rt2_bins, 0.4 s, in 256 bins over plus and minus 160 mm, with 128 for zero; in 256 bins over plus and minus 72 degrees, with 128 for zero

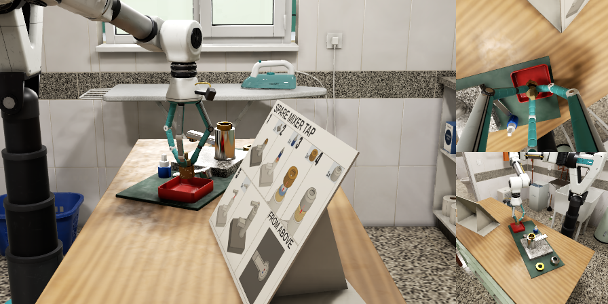R 493 -243 93, 0 0 -100, -92 -39 0, 19, tips 0 -15 198, 13 9 199, -14 9 199. Camera 656 -1568 484, -5 96 -27, 100 5 0

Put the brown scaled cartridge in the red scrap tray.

0 127 128 106 129 131 128 249 128 128 128 128 128 128 128 128 128
